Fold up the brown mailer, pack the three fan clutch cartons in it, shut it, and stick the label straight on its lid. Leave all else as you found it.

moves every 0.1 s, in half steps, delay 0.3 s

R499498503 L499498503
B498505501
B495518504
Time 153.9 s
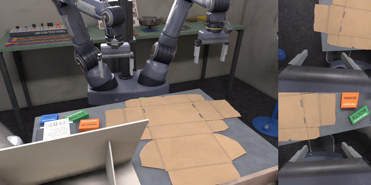C528 R477592458500600500402500480110e417517505 L575584474500600500402500479110e560517551

B490533507
R506498504 B486544510
B484548511
B486543510
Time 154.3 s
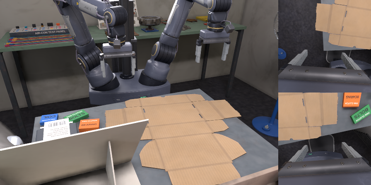C528 R480592460500600500402500479110e419517507 L579583477500600500402500479110e562517553

B491529506
hold
hold
hold
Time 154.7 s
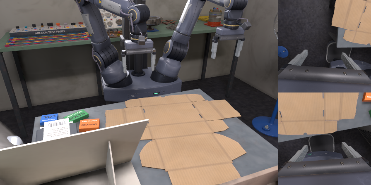C528 R501592470500600500403500476110e437517514 L599584490500600500403500476110e579517565

L501500502
hold
hold
hold
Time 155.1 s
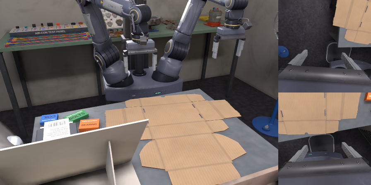C528 R501592470500600500403500476110e440517515 L599583490500600500403500476110e581517566

R503508497500472500460 L471508471496502500480
R506516493500444500460 L443518439493502499500
R508522488500430500460 L426526418490502497500
R506520489500430500460 L427524422490502497500
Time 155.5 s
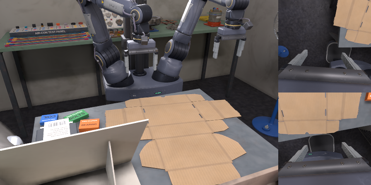C528 R502592470500600500403500475110e440517515 L599584490500600500403500476110e581517566

R510520492500428500465 L427524422488504498500
R510518492499430498500 L427522422488504498500
R509520490499430498500 L428522423488502498500
R506520489500428500500 L427524422488502498500
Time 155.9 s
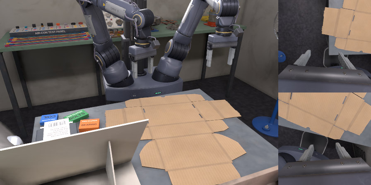C528 R503596468500600500422500438071e442517512 L587588476501600495403500477090e583518557

R507520491500430500500 L430524423488502498500
R510520492500432500500 L430522423488504498500
R509520490499430498500 L428522423488504498500
R507518491499436498500 L431522426490502497500
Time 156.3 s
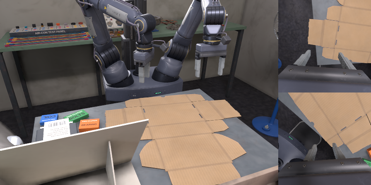C528 R505601465500600500468500405051e443519508 L570594457503599487402500480090e581519543

R505510496498456501500 L431522426490502497500
R502504499 L438520432490502497500
L450516447491502499500
L462512459494502500500
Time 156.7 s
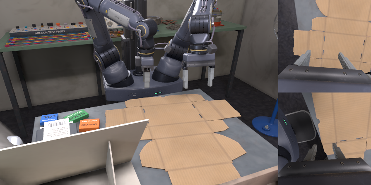C528 R507605463500600500514500401051e444520503 L556599441504598480402500481090e576523528

L481506480
L493500494
hold
hold
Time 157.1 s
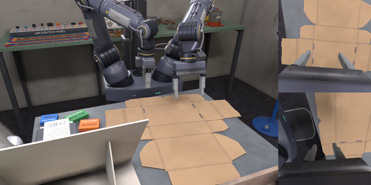C528 R507605463500600500517500401051e445521502 L546602431504597475402500483090e570527518

hold
hold
hold
R500498504 L500498504
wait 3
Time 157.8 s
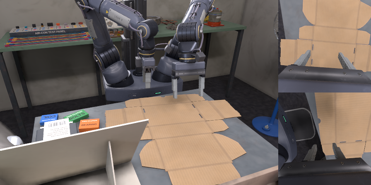C528 R507605463500600500517500401051e445521502 L546602430504597475401500483090e570527517

R511534500495500498500 L501536502
R520568501488500496500 L501572502
R520574503487500499500 L501588502
R514550503490500497500 L501572502
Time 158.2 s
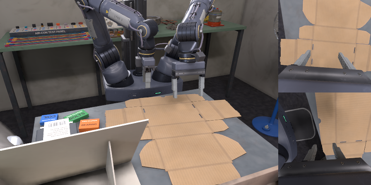C528 R507605463500600499517499401051e445521503 L546603430504597475401500483090e570527517

R507524501495500498500 L501556504
L501540502
L498520501
hold
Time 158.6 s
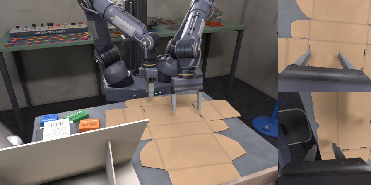C528 R511619463502600492517492402051e449522499 L546619431504597475401500483090e569530513

hold
L501498502
hold
L501500502
L499504503
L499508503
L499510503
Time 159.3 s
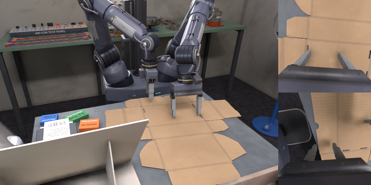C528 R511619463502600492517491402051e449522499 L546623431504597475401500483090e569531511

L501498502
hold
hold
hold
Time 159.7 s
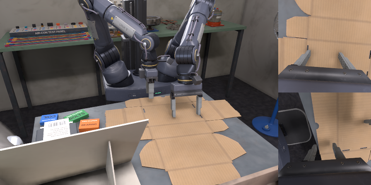C528 R511619463502600492517491402051e449522499 L546624431504597475401500483090e569531511

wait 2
L498502501
L498508501
L498514501
L499520503
L499522503500500500500
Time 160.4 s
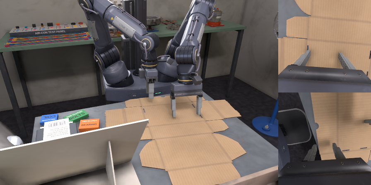C528 R511619463502600492517491402051e449522499 L546624431504597475401500483090e569531511

hold
hold
R498520501503500501500
R499540503504500500500 L499526503
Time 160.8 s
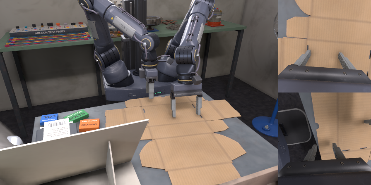C528 R511619463502600492517491402051e449522499 L546624430505596474401500483090e569531511

R499534503504500500500 L499530503
L499534503
R500502500
L499536503
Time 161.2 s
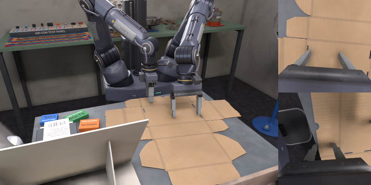C528 R511624463501600494517493402051e451523496 L546624430505596474401500483090e569531511

hold
R500500500
R501500497
R502500488
R504500479497500499500
R503500480
hold
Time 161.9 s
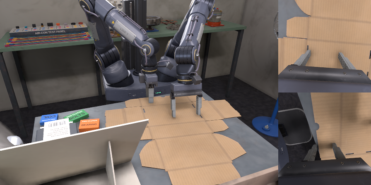C528 R511624463501600494517494402051e451524495 L546624430505596473401500483090e569531511

L499538503
hold
hold
R502500488
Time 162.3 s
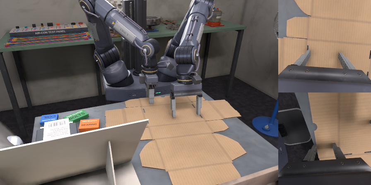C528 R511624462501600495517494402051e451524494 L546624430505596473402500483090e569531511

R503498486
R503494486
R504490488
R504484490
R504482490
R506482489
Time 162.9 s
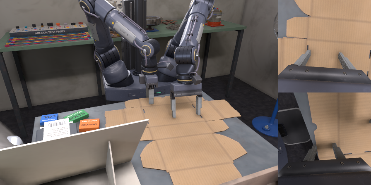C528 R511624461501600495517494402051e452524494 L546624430505596473402500482090e569531511

R506484489
R506484487 L500540504
R506484487
R507480484495502498500
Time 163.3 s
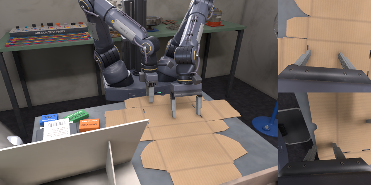C528 R511621461501600494517494402051e451524495 L546624430505596473402500482090e569531511

R508478484
R508476482
R509476479494500496500
R508478477
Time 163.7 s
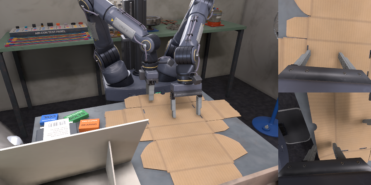C528 R511618460501600494517494402051e450523496 L546624430505596473402500482090e569531511

R509480475492502497500
R508482473
R509484475
R508492477494502496500
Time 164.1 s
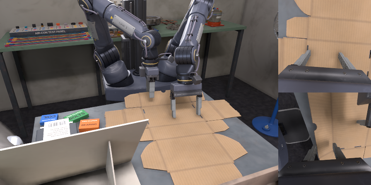C528 R511614458501600493518493402051e450523497 L546624430505596472402500482090e568531510

hold
hold
hold
R507496474483500496500
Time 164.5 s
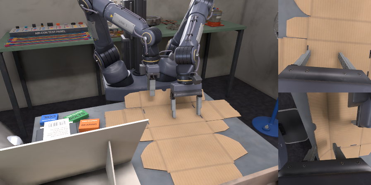C528 R512611455501600491518491402052e450523497 L546624430505596472402500482090e568531510

R506488461474498493500
R506484457467498492500
R507488458467500492500
R508494456467500494500 L499542509
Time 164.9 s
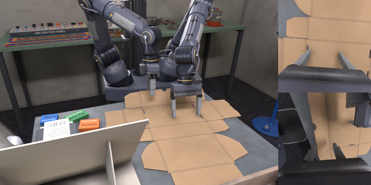C528 R512610454502599487518487403052e449522498 L546624430505596472402500481090e568531510

R507500454469502493500
R507506454472502494500
R507514454472500494500
R507522454477500496500
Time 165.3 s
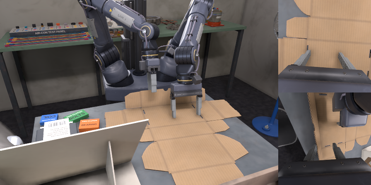C528 R513605448507594468518467407051e448520502 L546624430505596472402500481090e568531510

R506530457481500497500
R506538461486500497500
R504546468490500497486
R505544470496500500500
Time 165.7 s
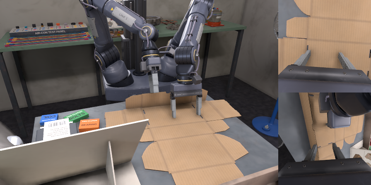C528 R515603439510587452516452414050e448519504 L546624430505596472402500481090e568531510

R503540480503502501470
R501546487504502500500
R501552493506500500467
R502556488504500500500
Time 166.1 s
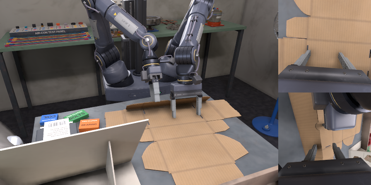C528 R516611433510585448516447417050e452521500 L546624430505596472402500481090e568531511

R502556484
R502552484 L497544510
hold
L497546510
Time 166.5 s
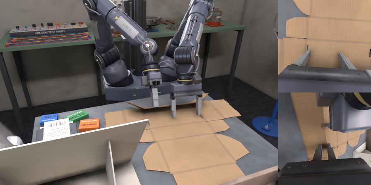C528 R516616434510586451516450415016e454523497 L546624430505596471402500481090e568531510

hold
L499544509
hold
R498508501504500500500
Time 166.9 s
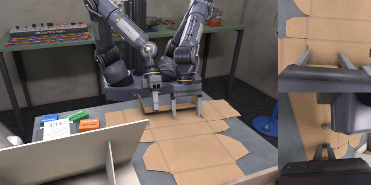C528 R516618433510586451516450415015e456524495 L546624430505596471402500481090e568531510

R494470517507498501500
R489444541515500500500
R486434566524510495500 L499542509
R485442575534522488500
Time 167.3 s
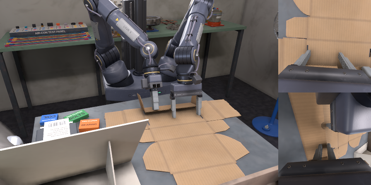C528 R516617433510587452517451415016e455523495 L546624430505596472402500481090e568531511

R489460565541534484500 L499540509
R489470554546540479484
R484480545546544479500
R477488539543546478500
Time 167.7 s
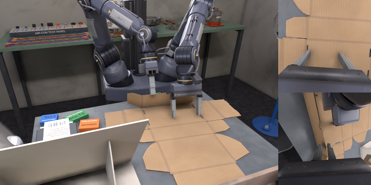C528 R513606446511594467506467406016e447520503 L546624430505596472402500481090e568531511

R470498534540546477500
R464506528540546475500
R460512523540548475500
R458514519538550476500
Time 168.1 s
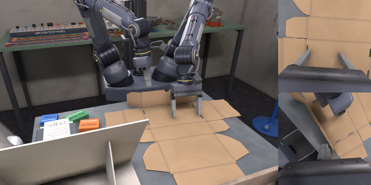C528 R510602454518598490477494403000e441520505 L546624430505596472402500481090e568531511

R458514519536548477500
R458512519536548477500
R458512519538548476500
R461516516538548476500
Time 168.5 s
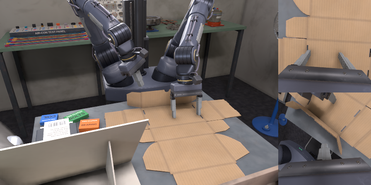C528 R501604459537593509444529422000e435520509 L546624430505596472402500481090e568531511

R464522512538548476500
R474542506534546478500
R490572497531538481500
R498574479523526487500
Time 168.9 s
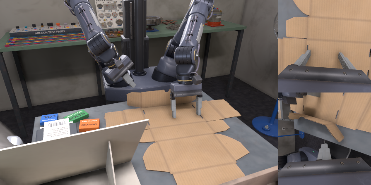C528 R493607463556581516431557456000e430520513 L546624430505596472402500481090e568531511

R493544455510514494500
R486512443
R488500442
R493500447
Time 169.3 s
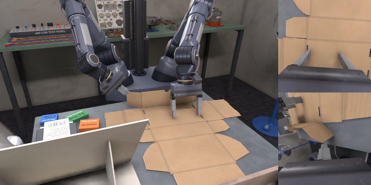C528 R490618462569571516431571484000e427524505 L546624430505596472402500481090e568531511

R501500450
R508498449
R511494452
R518492454500498500500
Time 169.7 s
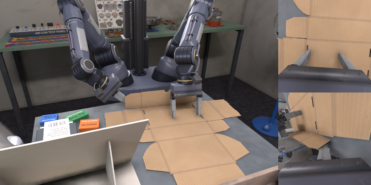C528 R488620449569570515431571485000e428528497 L546624430505596472402500481090e568531511

R526494457499494503500
R534498462497490503500
R543500468498486505500
R549500478498484505500
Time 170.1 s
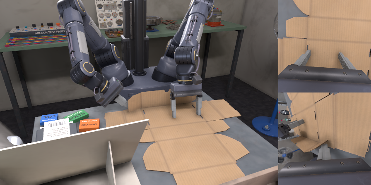C528 R490619440569570515431571485000e430531491 L546624430505596472402500481090e568531511

R558500488498482505500
R556502501498482505500
R549504508498482505500
R544504517498482505500
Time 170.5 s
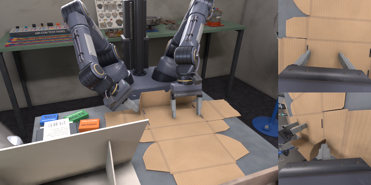C528 R498619434565573521431569478000e435535483 L546624430505596472402500481090e568531511

R538504524496482506500
R535504533496482506500
R529506540496482506500
R521506535497486503500
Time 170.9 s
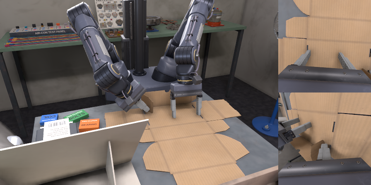C528 R508619435559576528432566468000e442537479 L546624430505596472402500481090e568531511

hold
R502500506500498500500
hold
hold
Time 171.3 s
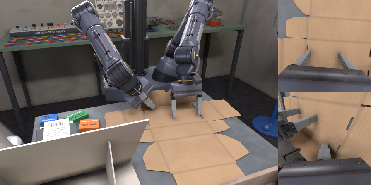C528 R514621442552579533434562457000e446536479 L546624430505596472402500481090e568531511

R481500473503514497500
R457498448505526491500
R433500447504534490500
R427498463503532492540
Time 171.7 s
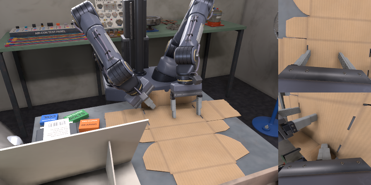C528 R514620442552578533434562457000e446536480 L546624430505596472402500481090e568531511

R439490466498528512540
R460484456491522532540
R478480446487516542540
R482484438488514544540
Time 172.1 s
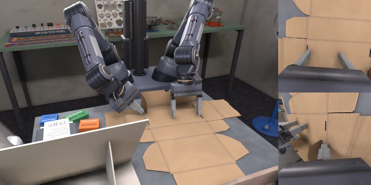C528 R501620433562575523430566475000e438537480 L546624430505596472402500481090e568531511

R493492429488510546540
R506498420488506546527
R515502420490502541500
R516504429493500535500
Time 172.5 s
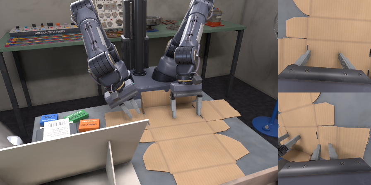C528 R496617421541591510411542480031e445533483 L546624430505596472402500481090e568531511

R512504444494500528500
R510502461495500519500
R504502479496500510500
hold
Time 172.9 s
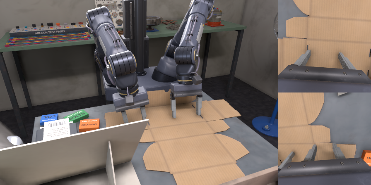C528 R498617406514599504403515479051e461540475 L546624430505596473402500481090e568531511

hold
R501498502
R501504502
R502526499501498502500
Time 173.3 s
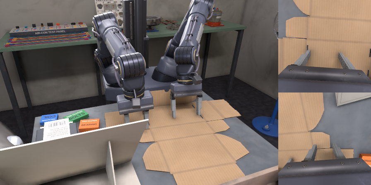C528 R499618402507600502402508479051e467545472 L546624430505596473402500481090e568531511

R504548499
R504540499
R500518500
R500504500
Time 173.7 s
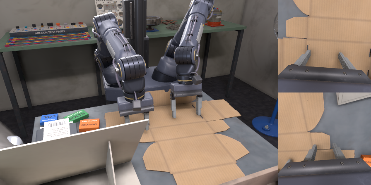C528 R499619402507600502403507479051e467545472 L546624430505596472402500481090e568531511

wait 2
R500502500
hold
R507500501
R514500503499498498500
R514500503
hold
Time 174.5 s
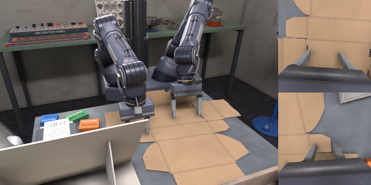C528 R500624401506600502403506479051e468547471 L546624430505596472402500481090e568531511

R505500502501500497500
hold
hold
R508500503
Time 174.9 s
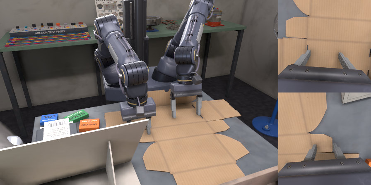C528 R501624402506600501403506478051e469547471 L546624430505596472402500481090e568531511

R510500503
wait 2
R510494504
R512486504
R512480504
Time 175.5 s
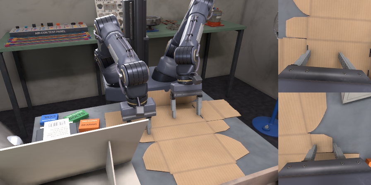C528 R501624402506600502403506478051e469547471 L546624430505596472402500481090e568531511

R512480504
R515482505
R517482504
R517480506
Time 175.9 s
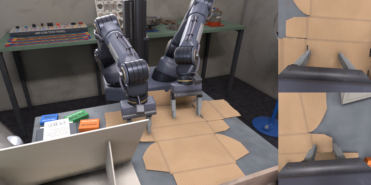C528 R501622402506600502403506478051e469546471 L546624430505596473402500481090e568531511

R519480505
R522480506501498493500
R522482506
R525484507501500493500
